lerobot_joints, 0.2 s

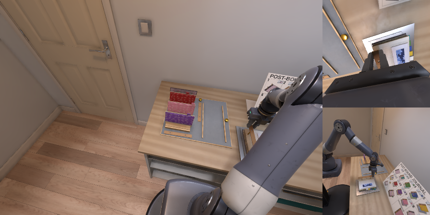R joints 26 48 77 0 55 -26, 517 -224 91, 0 0 -100, 0 -100 0, 19. Torso joints 511. Base. Camera 16 170 731, 62 14 -77, 22 -97 0
{"j1.pos": 26.1, "j2.pos": 47.9, "j3.pos": 77.1, "j4.pos": -0.1, "j5.pos": 54.8, "j6.pos": -26.0, "grip.pos": 17, "t1.pos": 510.5, "forward.pos": 0.0, "left.pos": 0.0, "turn_left.pos": 0.0}

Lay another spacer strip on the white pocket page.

{"j1.pos": 26.2, "j2.pos": 48.3, "j3.pos": 77.2, "j4.pos": -0.1, "j5.pos": 54.2, "j6.pos": -26.0, "grip.pos": 0, "t1.pos": 510.5, "forward.pos": 0.0, "left.pos": -0.1, "turn_left.pos": 0.0}
